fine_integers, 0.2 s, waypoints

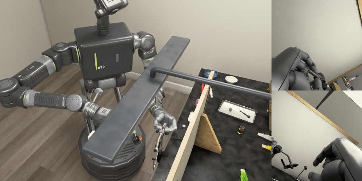R 593 -51 953, 43 48 -77, 57 52 64, 5, tips 15 32 125, 16 61 126, 7 44 75, -10 40 66, -22 39 59. L 592 99 896, 75 -66 8, -66 -75 0, 2, tips 18 -34 106, 19 -58 108, 7 -44 63, -10 -41 57, -21 -40 52. Camera 1148 -219 1597, -74 27 -61, 34 94 0
59307,-5095,95291,10839,25368,9517,501,1515,3243,12454,1576,6124,12577,666,4365,7457,-1008,4002,6602,-2174,3878,5937,59247,9870,89636,17212,-6420,18630,166,1759,-3427,10616,1855,-5786,10763,665,-4399,6329,-973,-4088,5697,-2145,-4050,5165

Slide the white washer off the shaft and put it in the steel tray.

59284,-5106,95300,10839,25370,9510,495,1567,3222,12456,1657,6127,12579,665,4370,7466,-1016,4017,6567,-2147,3874,5934,59244,9880,89651,17216,-6422,18633,0,1821,-3940,10309,1960,-5222,10450,665,-4475,6300,-1059,-4160,5652,-2130,-4109,5132
